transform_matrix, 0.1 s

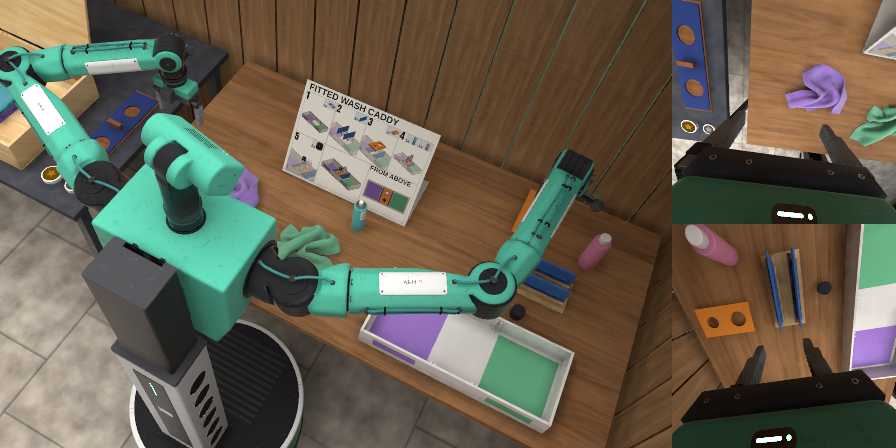R 609 -668 258, 0 0 -100, -100 -2 0, 55. L 425 310 275, -1 0 -100, -1 -100 0, 110. Base. Camera -463 -546 1562, 51 21 -84, 47 -88 6
right matrix: 0.020 -1.000 -0.004 0.609 -1.000 -0.020 0.000 -0.668 0.000 0.004 -1.000 0.258; gripper: 0.055
left matrix: 1.000 -0.009 -0.008 0.425 -0.008 -1.000 0.001 0.310 -0.008 -0.001 -1.000 0.275; gripper: 0.110
base: 0.000 0.000 0.000

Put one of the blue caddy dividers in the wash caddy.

right matrix: 0.025 -1.000 -0.006 0.589 -1.000 -0.025 -0.001 -0.676 0.001 0.006 -1.000 0.211; gripper: 0.049
left matrix: 1.000 -0.008 -0.008 0.424 -0.008 -1.000 0.001 0.310 -0.008 -0.001 -1.000 0.275
